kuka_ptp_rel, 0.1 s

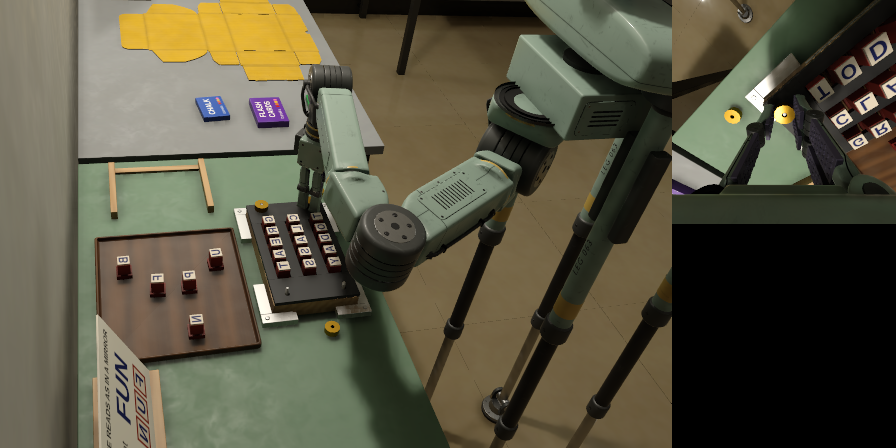R joints -38 89 81 135 84 97 124, 519 -166 59, 0 0 -100, 66 75 0, 23. Torso joints 618. Base. Camera 881 838 879, -30 -71 -63, -95 28 14

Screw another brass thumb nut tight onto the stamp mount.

PTP_REL {A1 -0.01, A2 -0.24, A3 -0.12, A4 0.19, A5 0.29, A6 0.23, A7 9.90}
GRIP(17.7)
